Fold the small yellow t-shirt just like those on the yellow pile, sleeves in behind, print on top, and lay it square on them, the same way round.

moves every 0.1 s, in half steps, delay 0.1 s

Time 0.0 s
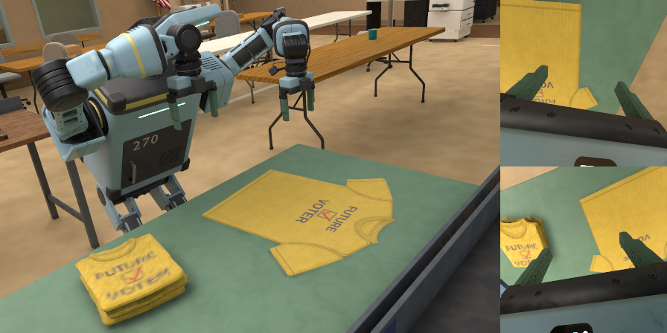C524 R456586521500600500574499567110e388546487 L529608584501600500574499567110e519548661

hold
B504498500
B515492500
B529486500
B541480499
B547477499
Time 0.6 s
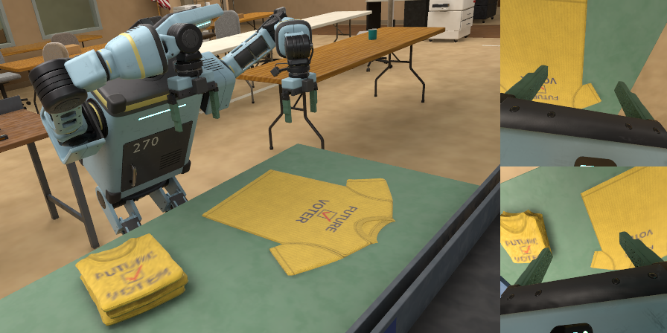C524 R458585512501600500574499567110e390546480 L531608576501600500574500567110e521548654

B547477499
B540480500
B530485500
B516492500
hold
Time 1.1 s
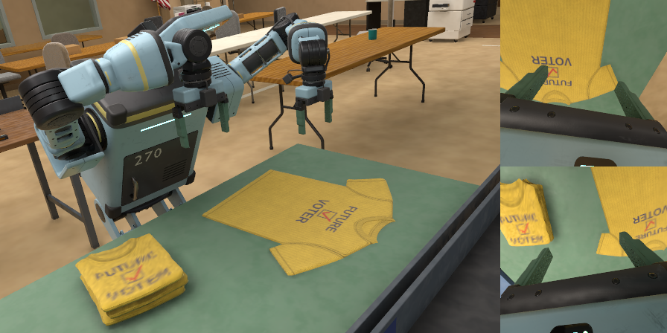C524 R465586489500600501574499567110e397546455 L538608552500600500574499567110e529548629

hold
hold
hold
hold
hold
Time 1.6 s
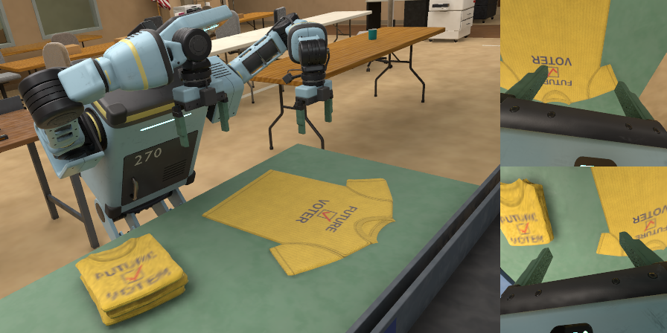C524 R465586489501600500574499567110e398546455 L538608552501600500574500567110e529548628

hold
hold
L502500499
L506500499496502498500
L513500499493504497500
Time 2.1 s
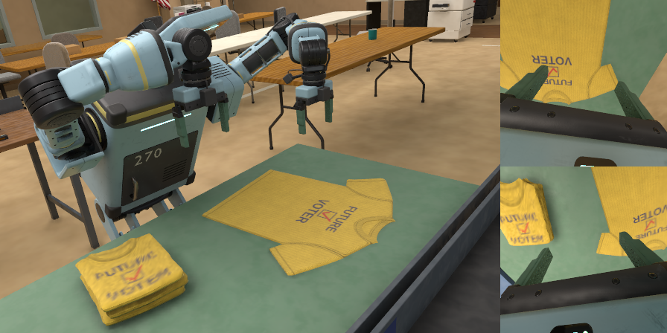C524 R465586488500600501574499567110e398546455 L538608551501600500574500567110e529548628

L522498501491504494500e497504514
L529496498487506491500e494504520
L537496498484508489500e494508525
L542494500483510487500e495512529
L548492498480512484500e495516534
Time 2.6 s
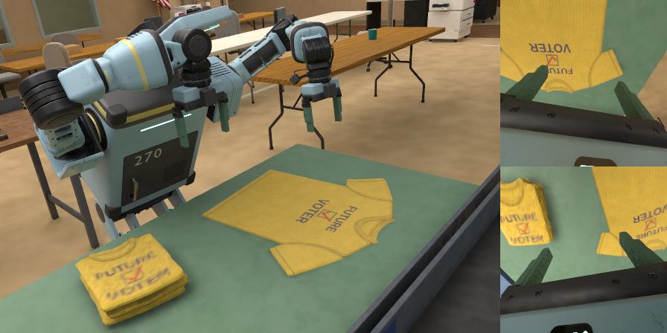C524 R465586488501600501574499567110e398546455 L546607551508599488578501562110e528550633

L556490498477514479500e495522536
L558488499478516476500e492524540
L561486499476518473500e492530540
L566482499475520468500e493536542
L568480500475522464500e493542542
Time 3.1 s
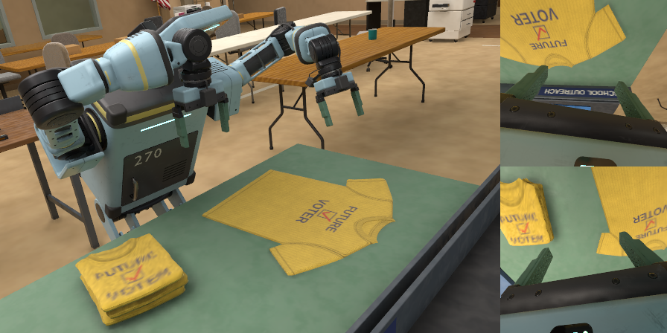C524 R465586488500600501574499567110e398546455 L562604551525590464587496550110e527556643

L567478498476524461500e494548539
L563476496475526457500e495556536
L560472493476526451500e495562534
L553470490479528447500e496564528
L545468486481528443500e498568523
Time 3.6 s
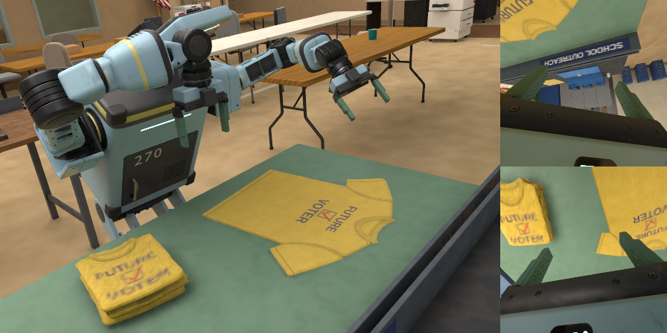C524 R465586488500600501574499567110e398546455 L580597549545564437589468531110e525570654

L537466477482528438500e501572513
L525464468484530432500
Re500500500 L513460461483528428500e507582493
L501456452484526422500e512582481
L487454445485524420500e514580470
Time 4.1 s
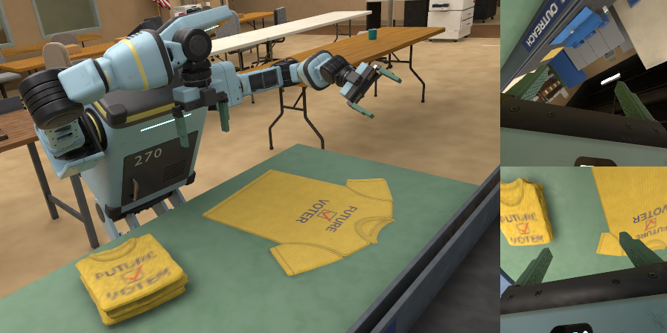C524 R465586488501600500574499567110e398546455 L587587542551520416560422518110e526589656

L477460437487522419500e517578459
L466466431489518415500e519570448
L457472428492514415500
L449484426494512419500
L444496422497512419500
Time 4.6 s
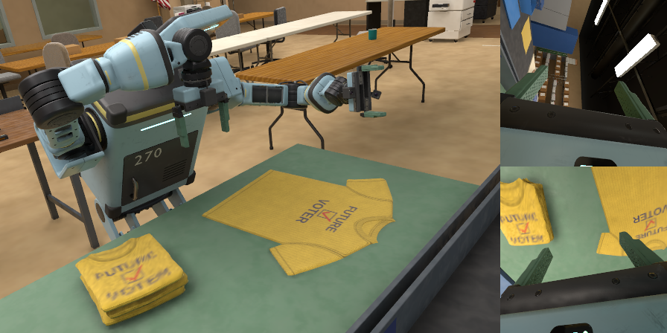C524 R465586488500600500574499567110e398546455 L578577523533477408490403521110e531609644

L436506417499512420500
L427516414501512422500
L417528413503514422500
L411536414505516421500
L403544417505518421500
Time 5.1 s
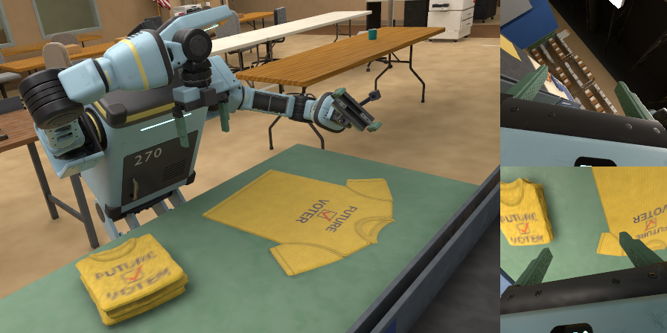C524 R465586488500600500574499567110e398546455 L558581500497465406428436526110e536616625

L397554418505520421500
L396564424506524419500
L396572433507528418500
L402578441508528419500
L408586451507532418500
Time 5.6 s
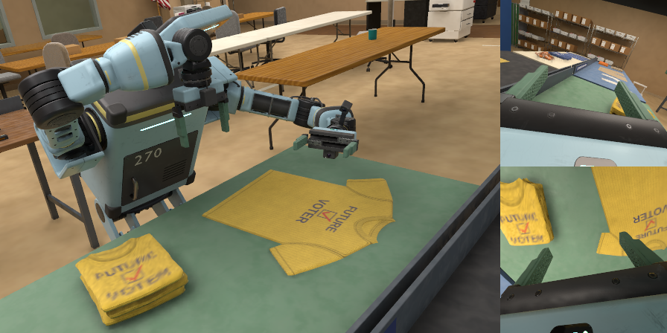C524 R465586488500600500574499567110e398546455 L530598479456488411410501544110e539614605

L422592462508534419500
L438596473509534421500
L453596482509536421500
L472592489512536424500
L491586496514534428500e496452448
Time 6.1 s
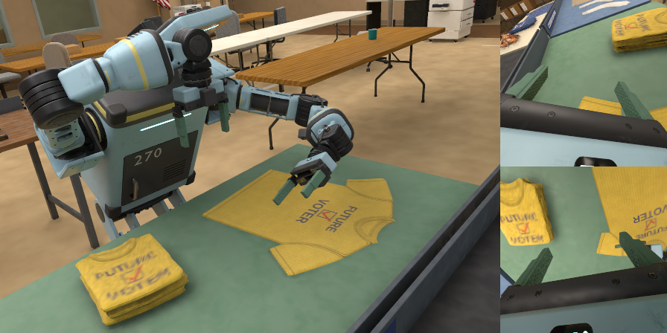C524 R465586488500600500574499567110e398546455 L512624470439537430453553570110e539607587

L508578502515534429500
L525568506514532432500
L536556508516530436500
L545544512517528440500
L552534512516526443500
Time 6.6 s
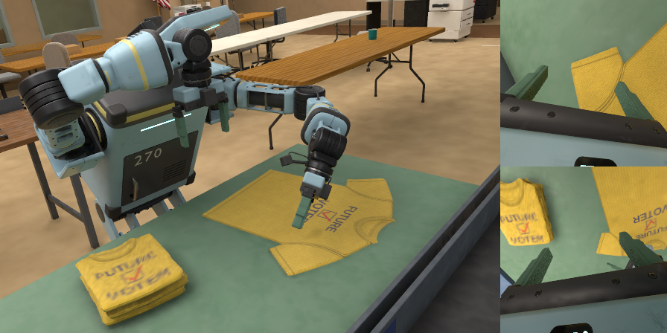C524 R465586488500600500574499567110e398546455 L517643471459580455514554583110e536596573

L557524512518524446500
L559512511517520452500
L559502511515516455500
L554496511515514460500
L551492510514512465500
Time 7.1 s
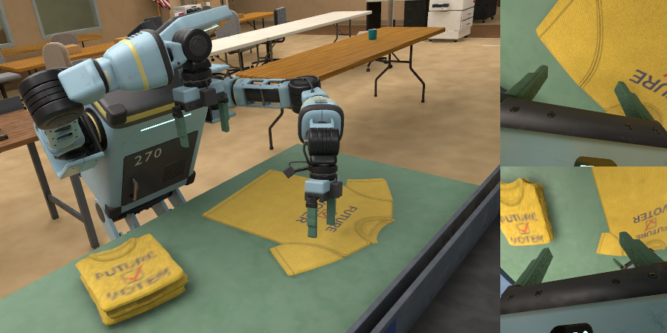C524 R465586488500600500574499567110e398546455 L531648474492596472548528583110e533587566

L545490507511510469500
L539488506510508475500
L529488505509506480500
L522490505507506484500
L514494503505504490500
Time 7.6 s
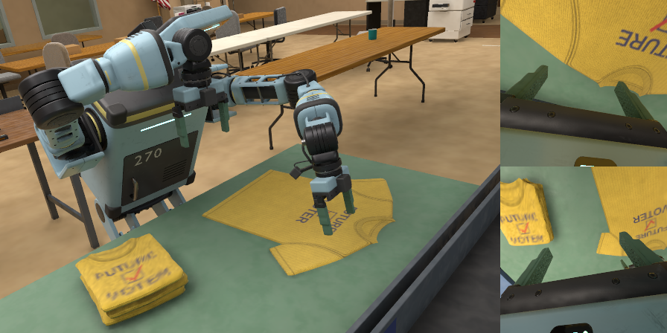C524 R465586488500600500574499567110e398546455 L543644476517597483561503579110e530581562

L507498500
hold
L500500500
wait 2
Re503506498
Re511522491
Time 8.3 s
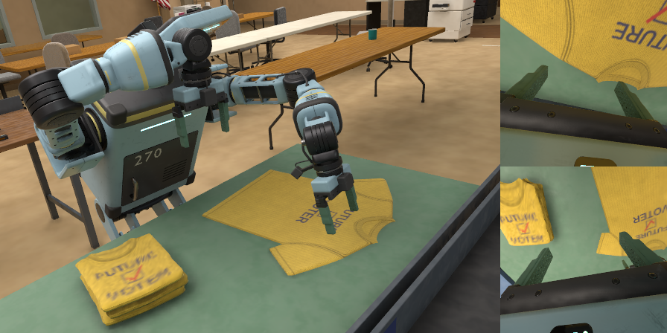C524 R465586488500600500574499567110e398546455 L544644476520597484562500579110e530580561

Re518536487
Re520542487 L500500500
Re520540490
R500502504500506500460e517532494 L500500500499500498460
R500508507501520502460 L500500500499500498460
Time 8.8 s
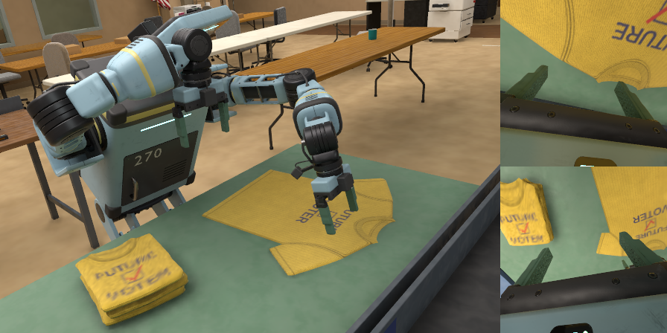C524 R465586488500600501574499567110e402555452 L544644476520597484562500579110e530580561

R499516510499532503460 L500502500500500500460
R498518515499536503460 L502502499500500500463
R498518515501536502471 L502504499
R498520515501534502500 L502504499
R499522517501534502500 L502504499
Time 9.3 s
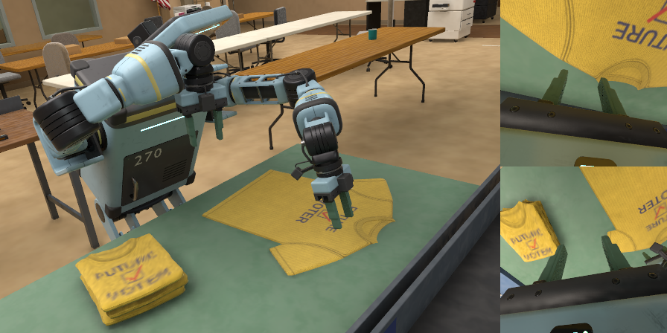C524 R465590491499600501590501544051e404557452 L545644476521597484562500579049e530580561

R498524520501534502500 L500504500
R498526520501536502500 L500504500
R498526520499536503500e502496503 L502504499
R497528521499534503500e503494505 L502506499e496496498
R498528523501534502500 L502506499
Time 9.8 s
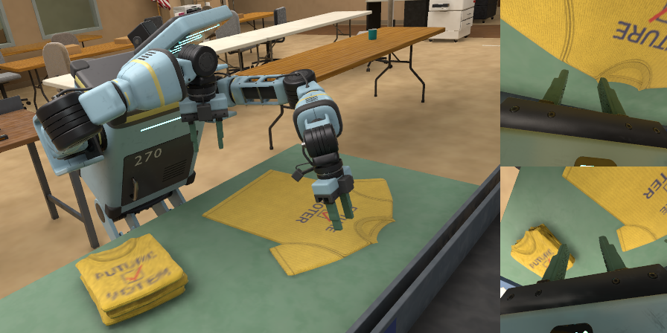C524 R465596497497600502599503512050e405557452 L545646476521597484562500579049e530581561

R498528523501534502500 L502504499
R498530523499534503500 L502506499
R498530523499534503500 L503504501
R499532524499534503500 L503506501
R497532525501536502500 L502506499
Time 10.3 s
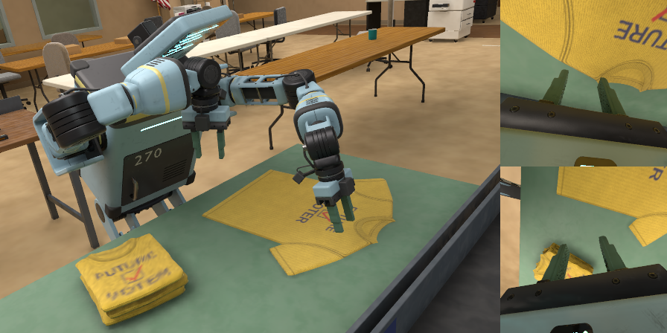C524 R464605503495600503598505479050e407557453 L545647476521597484562500579049e530581560

R497532525501536502500 L502506499
R499532524499534503500e510496508 L502504499
R498534527499534503500 L502506499
R498532527499534503500 L502506499
R497534525499534503500 L502506499
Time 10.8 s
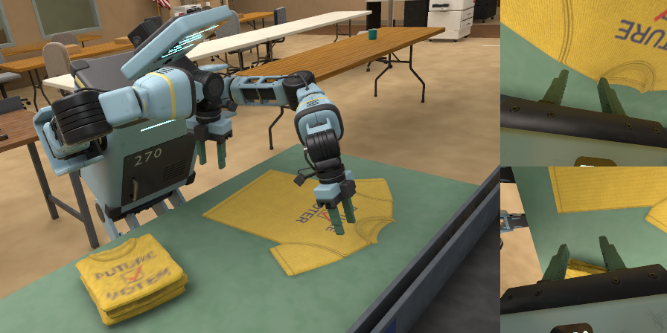C524 R464614510494600505585507448050e411557456 L546649475521597484562500579049e529582560

R497534525499534503500 L502504499
R498534527499534503500 L502506499
R498534527498534504500 L502506499
R497534525499536506500 L502506499
R497532525499536503500 L502504499
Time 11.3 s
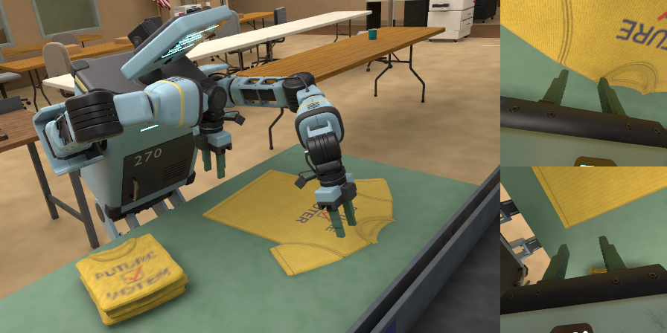C524 R463623518493600506563509423050e416559459 L546650475521597484562500579049e529583559

R497532525499534503500e517498515 L502506499
R497532525498534504500e519496519 L502506499
R500532526498534504500e522502519 L502506499
R499532524498534504500e518506514 L502506499
R498530523498534504500e518502517 L502504499
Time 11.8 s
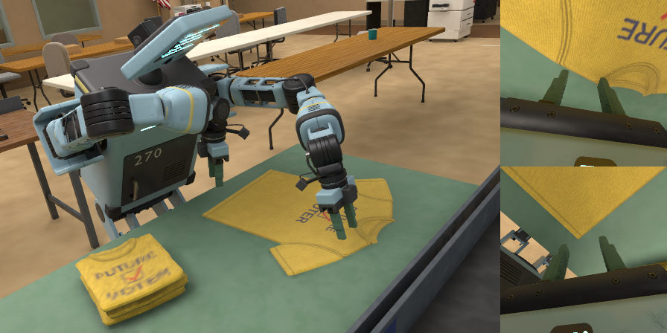C524 R463632525491599507533510406050e421559463 L547652475521597484562500579049e529584559

R496530524498534504500 L502506499
R498528523498536504500
R498528523498536504500 L500504500
R499528522498534504500 L502504499
R499528522498534504500 L502506499
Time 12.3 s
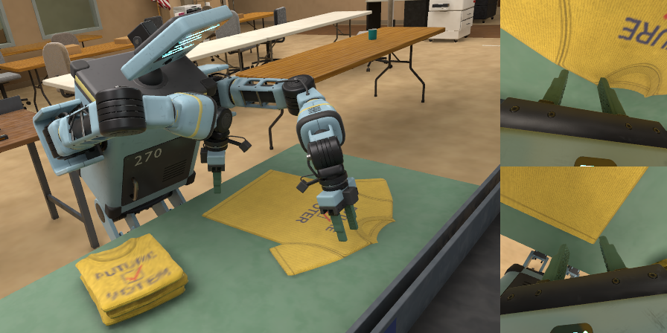C524 R462641531489599508500508400050e426560468 L547653475521597484562500579049e529585559

R498526520498534504500 L502504499
R497524518498534504500 L502504499500498500500
R497522518498534504500 L502504499
R499520517499534506500
R498520515497534507500 L501504502
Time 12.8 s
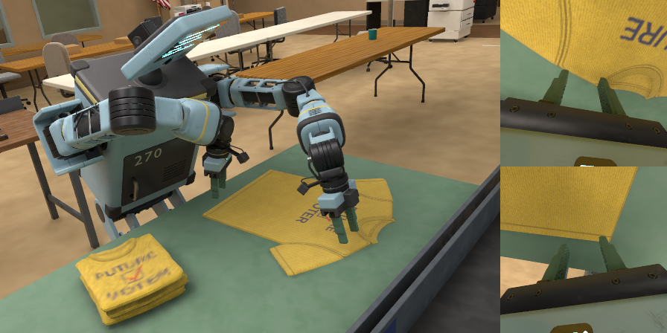C524 R462648537488599509467505406050e431561473 L548654474521597484561500579049e528586558

R499518513496534505500 L500504500
R499516513496534505500e510492520 L502504499
R499512510498528504500
R500506504498514501500
hold
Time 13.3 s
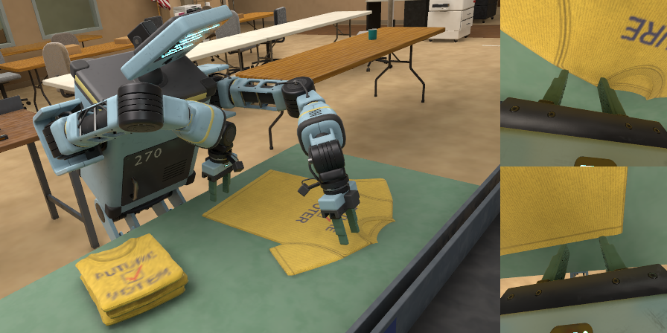C524 R462653540486598511439500421050e434561478 L548655474521597484561500579049e528586558

hold
R500504500 L500504500
R500512500 L500508500
R500516500e504518495 L500512500
R500518500e505526492 L500514500
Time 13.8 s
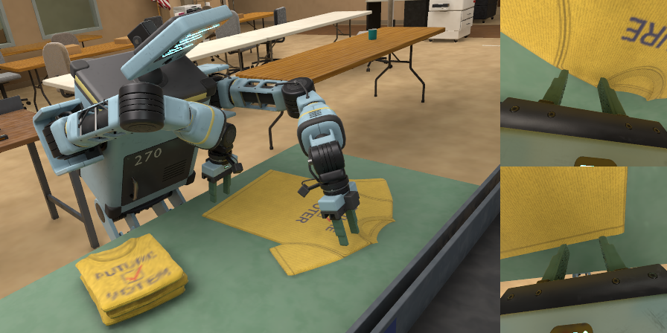C524 R462654540486598511438500421050e434561478 L548656474521597484561500579049e528587558

R500520500e505526492 L500514500
R500520500e505522497 L500514500
R500520500e504522495 L500514500
R500520500e504516500 L501516502
R500518500 L502512499
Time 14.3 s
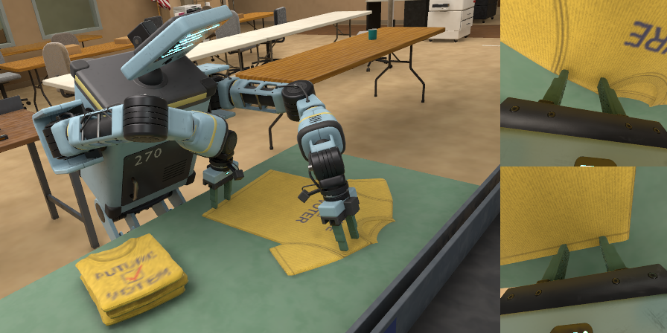C524 R462659540486598511438500421050e435568476 L548660474521597484561500579049e528589557

R500514500 L498512501
R500508500
hold
hold
R500508500501500502497 L500508500500500500497
R500506500
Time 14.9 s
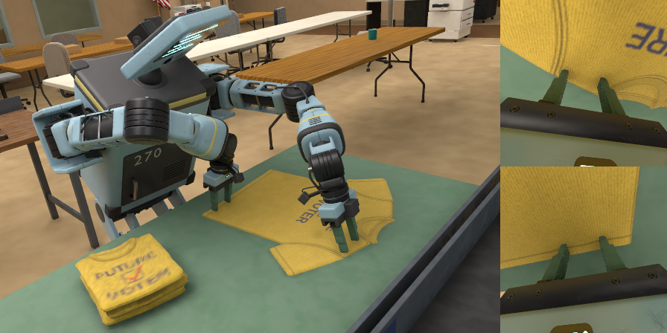C524 R462661540487599511438500421050e436569477 L548661474521596484561500579049e528589557

R500506500500500500497 L501506502501500502497
hold
R499506498500500500497 L501508502500500500497
hold
R500506500501500502497 L501506502502500499497
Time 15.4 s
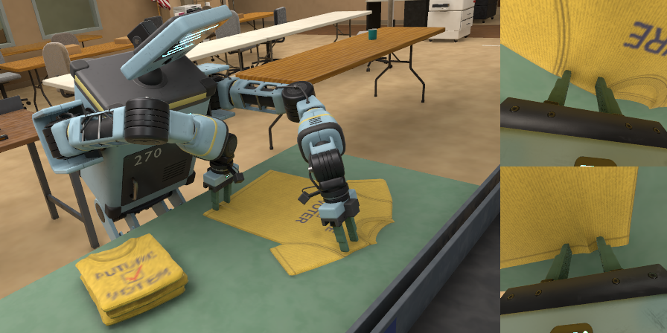C524 R462661540487599511438500421042e436569477 L548661474521596483561501579041e528589558

hold
R499506498500500500497 L500508500501500502497
hold
R500506500500500500497 L501506502500500500497
hold
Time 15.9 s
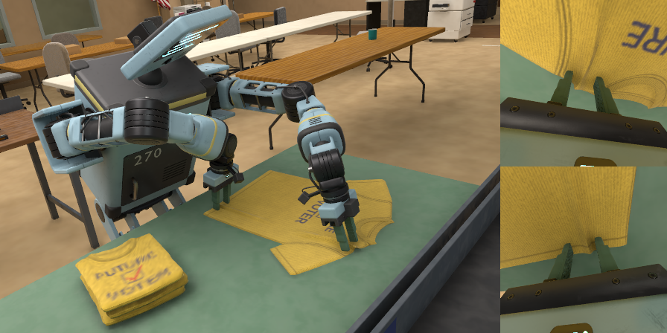C524 R462661540487599511438500421037e436569477 L548661474521596484561500579035e528589557

R500506500501500502497 L500506500500500500497
hold
R499506498500500500497 L500508500501500502497
hold
R500506500500500500497 L500506500500500500497
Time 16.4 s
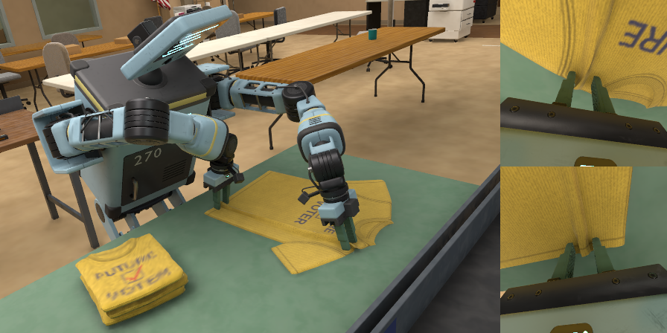C524 R462661540487599511438500422029e436569477 L548661474521596483561500579027e528589558

hold
R500506500501500502497 L501506502500500500497
hold
R499506498500500500497 L500508500503500501497
hold
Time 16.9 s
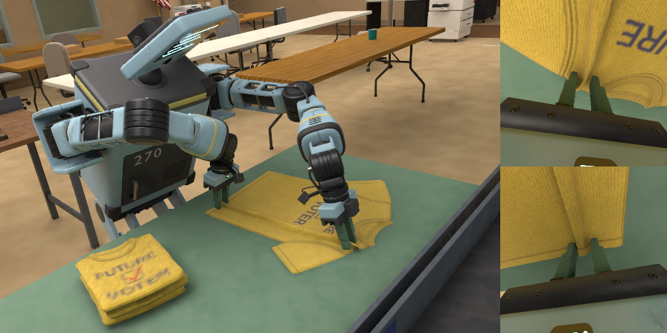C524 R462661540487598511438500422024e436569477 L548661474521596483561501579022e528589558

R499506498500500500497 L500506500500500500497
hold
R500506500499498503497 L501506502500500500497
hold
R500506500500500500497 L502508499501500502497
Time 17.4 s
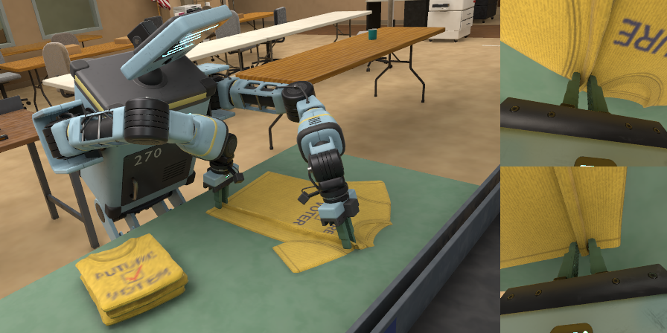C524 R462661540486599511438500421017e436569477 L548661474521596483561500579014e528589558

hold
R497506499500500500497 L500506500500500500497
hold
R500506500501500502497 L501508502500500500497
hold
